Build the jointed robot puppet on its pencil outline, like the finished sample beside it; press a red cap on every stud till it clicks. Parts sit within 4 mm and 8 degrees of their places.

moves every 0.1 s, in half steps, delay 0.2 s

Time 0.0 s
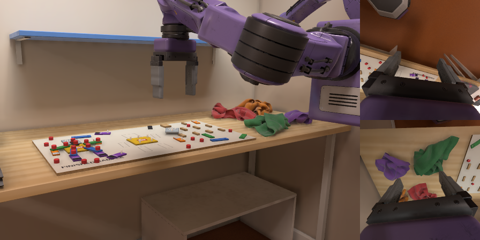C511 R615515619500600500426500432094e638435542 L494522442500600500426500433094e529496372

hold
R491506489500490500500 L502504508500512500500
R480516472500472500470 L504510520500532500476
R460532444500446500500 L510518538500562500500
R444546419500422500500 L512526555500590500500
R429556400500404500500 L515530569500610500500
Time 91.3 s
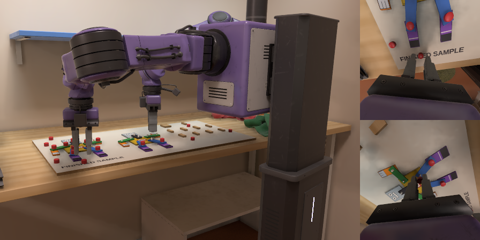C511 R472566536500600500521500402015e535469573 L427569475499600500598501521024e460499400

hold
hold
hold
R500508500
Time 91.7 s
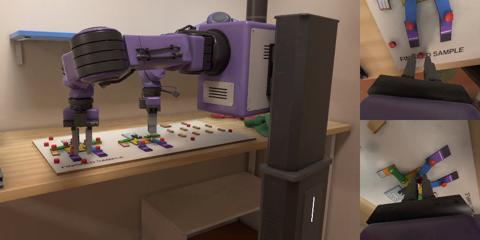C511 R472567536500600501521501402015e535470573 L427569475500600500598501521024e460499400

R499516498
R499522498
R499522498
R500520500
R500516500
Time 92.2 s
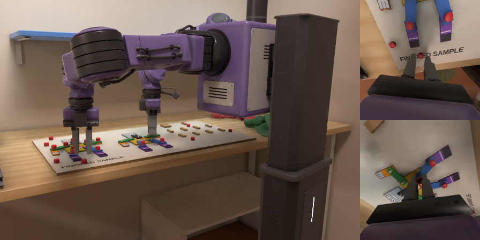C511 R472569536500600500521500402015e534471572 L427569475499600500598501521024e460499400

R500514500
R500512500
R500510500
hold
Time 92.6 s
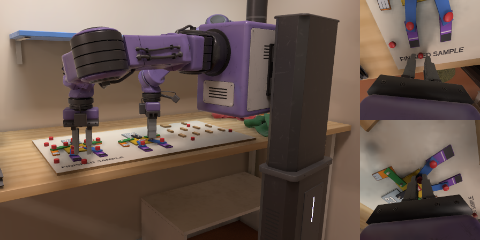C511 R472572536500600500521500402015e533472572 L427569475499600500598501521024e460499400

hold
R501504502500500500510 L503516501
R501504502500500500509 L503530501502498499500
L503536501
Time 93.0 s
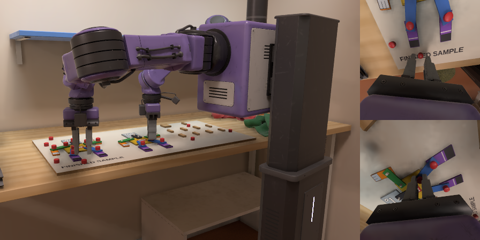C511 R472573536500600500521500402015e533473572 L427569475499600500598501521024e460499400

R500496500 L502532499
R500488500e504500507 L502520499500500500500
R500480500 L502512499
R504464503
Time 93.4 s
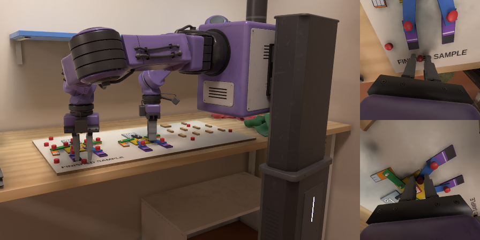C511 R472573536500600500521500402024e533473572 L427574476500600500598500522024e459499400

R510454506 L501502502500500500476
R529458516499506498500
R553474530499514498500
R590490551500524496500e555452545
